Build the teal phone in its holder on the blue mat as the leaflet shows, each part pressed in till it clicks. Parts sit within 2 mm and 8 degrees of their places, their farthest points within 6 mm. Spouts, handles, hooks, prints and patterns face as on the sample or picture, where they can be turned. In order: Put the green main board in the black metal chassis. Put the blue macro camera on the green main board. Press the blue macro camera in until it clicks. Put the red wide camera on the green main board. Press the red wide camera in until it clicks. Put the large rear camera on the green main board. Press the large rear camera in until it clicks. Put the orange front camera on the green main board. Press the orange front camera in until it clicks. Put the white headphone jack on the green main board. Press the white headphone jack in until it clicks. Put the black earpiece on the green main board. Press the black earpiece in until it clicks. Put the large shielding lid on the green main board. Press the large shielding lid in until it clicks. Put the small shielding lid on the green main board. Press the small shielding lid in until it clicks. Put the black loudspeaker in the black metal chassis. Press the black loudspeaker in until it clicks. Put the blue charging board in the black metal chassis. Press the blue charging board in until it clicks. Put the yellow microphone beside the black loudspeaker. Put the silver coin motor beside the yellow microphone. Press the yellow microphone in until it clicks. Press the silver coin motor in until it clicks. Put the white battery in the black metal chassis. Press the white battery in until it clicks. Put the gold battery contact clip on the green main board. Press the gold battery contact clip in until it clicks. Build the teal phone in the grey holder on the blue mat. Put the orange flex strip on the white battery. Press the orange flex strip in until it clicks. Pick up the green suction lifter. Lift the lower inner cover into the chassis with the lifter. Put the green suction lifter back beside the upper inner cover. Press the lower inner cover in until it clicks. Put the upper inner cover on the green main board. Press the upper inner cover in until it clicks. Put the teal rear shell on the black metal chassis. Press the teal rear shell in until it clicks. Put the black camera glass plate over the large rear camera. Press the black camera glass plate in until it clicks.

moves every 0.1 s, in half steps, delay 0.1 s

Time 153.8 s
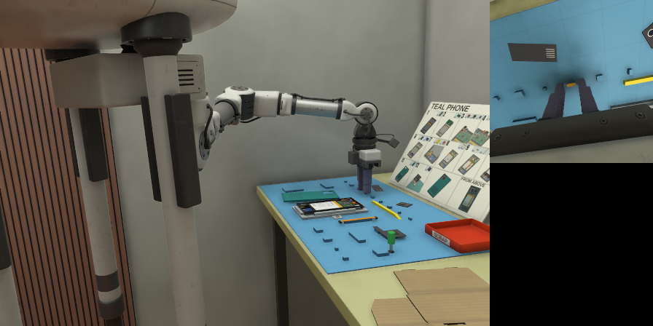C512 R586586530500600500517500401024e497515533

hold
hold
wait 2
R500482500500500500496
R497466497e497478497
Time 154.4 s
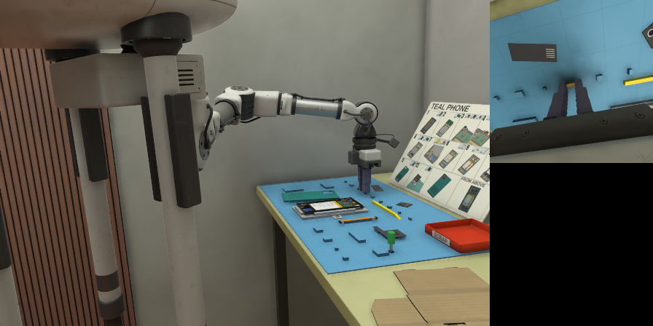C512 R586586530500600500517500401014e497515533

R484466483e484472500
R466478463e472474503
R444488436e452476509
R426492415e442474508
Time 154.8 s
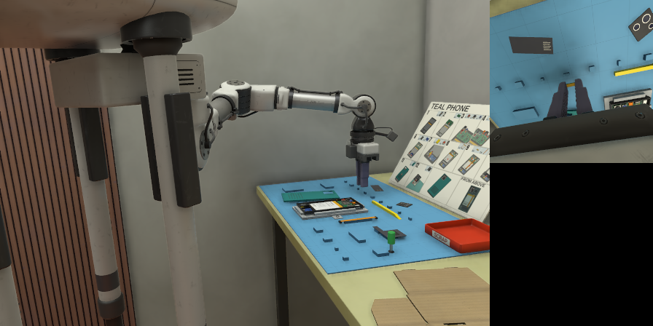C512 R583581527500600500517500401014e494511533

R417498405e440474508
R418506407e450478504
R433510423e462486503
R450514444498500501500e475494502
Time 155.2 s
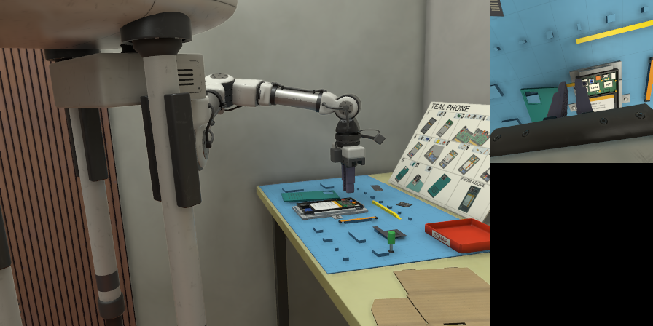C512 R567580509500600501517501401014e482505535

R474508471
hold
hold
hold
